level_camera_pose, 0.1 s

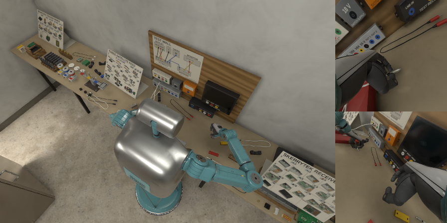R 318 1238 606, -26 96 1, 3 0 100, 11, tips 18 29 107, 17 66 108, 7 43 74. L -22 1413 878, 9 100 -4, -45 0 -89, 0, tips 18 -36 105, 19 -57 107, 7 -43 71. Base. Camera 1418, 0 84 54, 100 -1 0
R579810401474596501503500600011t500500500i500500500m500500500 L495853470509600496455500411000t500500500i500500500m500500500 B500500500

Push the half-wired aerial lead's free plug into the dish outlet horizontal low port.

Rm500501500 Lt501488494i501513493m500500498
